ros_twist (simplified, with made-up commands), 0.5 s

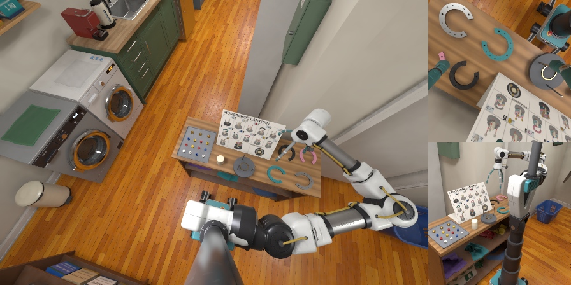R 472 -313 296, 0 0 -100, 0 100 0, 175, tips 0 -96 200, 83 48 200, -83 48 200. Base. Camera 36 2 1129, 40 11 -91, 25 -97 -1

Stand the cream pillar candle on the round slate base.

twist: {linear: {x: 0.000, y: 0.000, z: 0.000}, angular: {x: 0.00, y: 0.00, z: 0.00}}
gripper: {position: 0.175}
thumb: {thumb_x: 0.000, thumb_y: 0.000, thumb_z: 0.000}
index: {index_x: 0.000, index_y: 0.000, index_z: 0.000}
middle: {middle_x: 0.000, middle_y: 0.000, middle_z: 0.000}
cmd_vel: {linear: {x: -0.115, y: 0.026}, angular: {z: 0.296}}
